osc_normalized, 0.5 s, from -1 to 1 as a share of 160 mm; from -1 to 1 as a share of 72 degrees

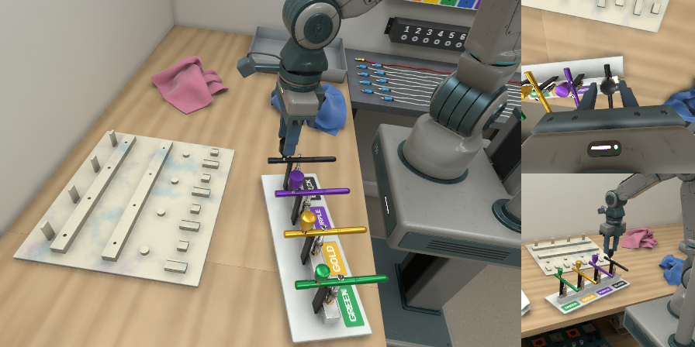R 420 154 951, 0 0 -100, 26 -97 0, 41. Base. Camera 441 654 1341, 3 -72 -70, -99 -13 9

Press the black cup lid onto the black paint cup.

[-0.072, 0.115, 0.267, 0.000, 0.000, 0.000, -0.09, 0.000, 0.000, 0.000]
